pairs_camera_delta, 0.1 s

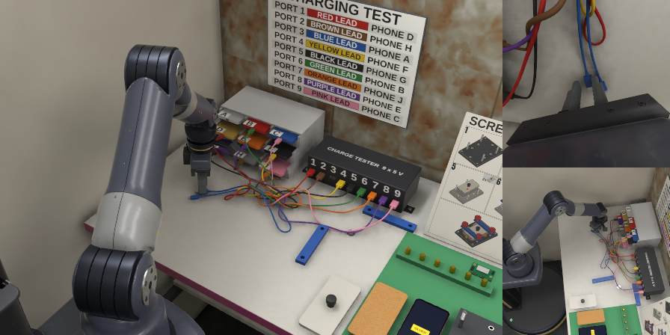R -126 46 1492, -2 79 61, 1 61 -79, 23. Base. Camera 980, -2 -78 -62

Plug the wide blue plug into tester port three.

position x=+0 y=+1 z=+1 rotation rx=+0.0 ry=+0.0 rz=+0.0 grip=-23 | base forward=+0 left=+0 turn_left=+0.0
